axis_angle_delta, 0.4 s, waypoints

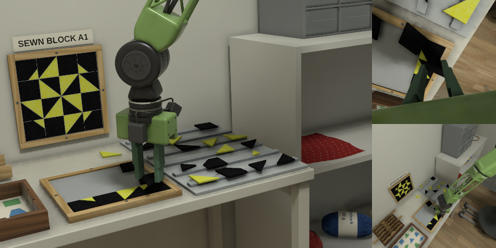R 841 202 40, 4 -3 -100, -100 -6 -4, 34. Base. Camera 241 1071 442, 49 -83 -27, -87 -49 -5

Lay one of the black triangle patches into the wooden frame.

position: 3.3 2.5 -0.1; rotation: -0.03 0.05 1.00 25.6; gripper: 2.9
base: 0.0 0.0 0.0
